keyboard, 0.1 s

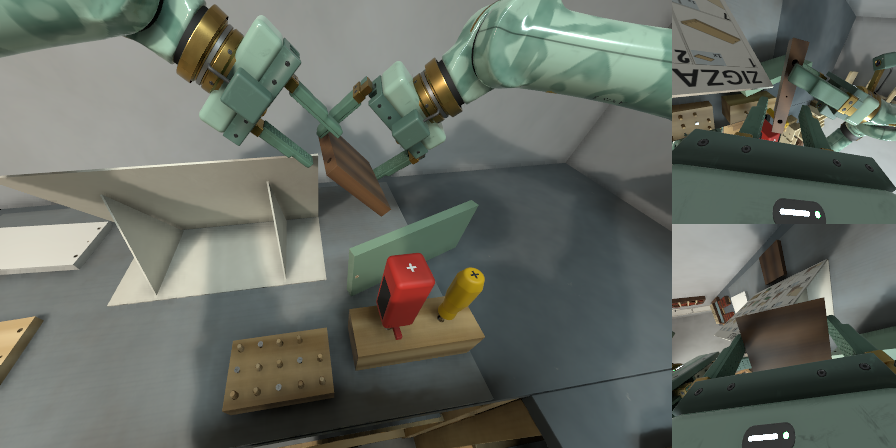R 26 187 343, -71 68 17, 70 71 10, 110. L -23 144 291, 70 71 11, 70 -71 10, 44. Base. Head -9 45. Camera 446, 0 71 71, 100 0 0

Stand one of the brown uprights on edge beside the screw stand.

R> x10 L> d8 f9 w1
